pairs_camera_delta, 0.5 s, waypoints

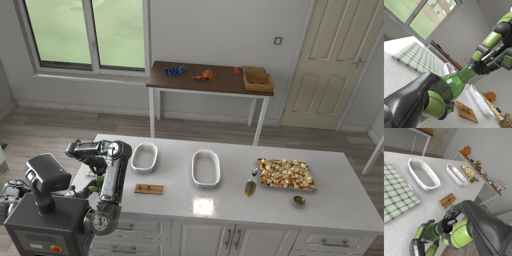R -519 244 1605, -7 80 60, 94 -14 30, 28, tips 16 25 124, 24 69 126, 6 68 125, -10 41 57, -21 40 52. L -498 337 1674, 98 2 22, 16 61 -77, 17, tips 15 -33 123, 21 -70 124, 5 -60 125, -12 -65 121, -27 -80 109. Base. Camera 1367, 6 -80 -59

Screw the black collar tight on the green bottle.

R: position x=-1 y=+0 z=+0 rotation rx=-2.1 ry=+25.1 rz=+17.9 grip=+4 thumb thumb_x=+0 thumb_y=-3 thumb_z=+0 index index_x=+0 index_y=+3 index_z=+0 middle middle_x=+0 middle_y=+3 middle_z=+0 ring ring_x=+0 ring_y=+0 ring_z=+0 little little_x=+0 little_y=+0 little_z=+0 | L: position x=-1 y=+0 z=+1 rotation rx=-0.5 ry=-0.1 rz=-0.1 grip=-15 thumb thumb_x=+2 thumb_y=-23 thumb_z=-8 index index_x=-1 index_y=+9 index_z=-1 middle middle_x=+0 middle_y=+5 middle_z=-2 ring ring_x=+1 ring_y=+6 ring_z=-2 little little_x=+0 little_y=+1 little_z=+0 | base forward=+0 left=+0 turn_left=+0.0
